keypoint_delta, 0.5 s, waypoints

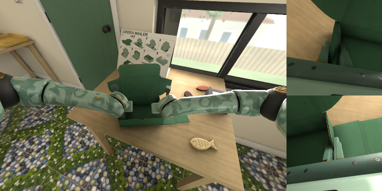R 91 482 372, -3 81 59, 100 -1 7, 2. L -111 466 360, -7 82 56, 100 4 6, 24. Base. Head 0 46. Camera 505, 0 71 70, 100 0 0

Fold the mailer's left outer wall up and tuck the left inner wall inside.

R499504500505500499496500499 L486500501494501497524504499 B500500500 E499501
